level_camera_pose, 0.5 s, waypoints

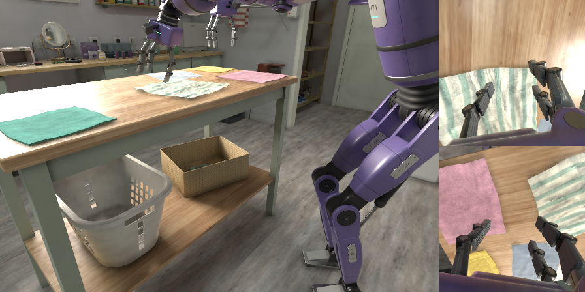R 17 53 1188, 1 100 0, -90 1 -44, 86. L -220 137 927, -34 94 11, -88 -35 33, 77. Camera 1063, 0 41 91, 100 -1 0
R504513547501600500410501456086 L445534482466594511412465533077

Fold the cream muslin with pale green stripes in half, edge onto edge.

R482526531500600500404500527080 L450532483496600501411496546077
